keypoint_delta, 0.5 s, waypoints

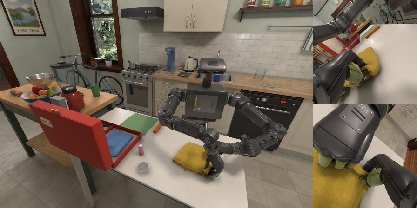R 284 647 512, -32 93 17, 82 36 -45, 4, tips 16 36 124, 23 55 126, 3 55 126, -14 56 123, -30 57 111. L 333 642 614, -33 93 18, 81 37 -45, 2, tips 15 -35 124, 21 -52 126, 6 -52 126, -13 -45 120, -28 -49 109. Base. Camera 1469, 0 45 89, 100 -1 0

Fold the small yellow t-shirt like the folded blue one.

R498498500475494516558517470t499477500i497529499m501524499r501523498l502525498 L500500500496499502503502497t506457475i496528484m498514492r501504498l500499500 B500500500
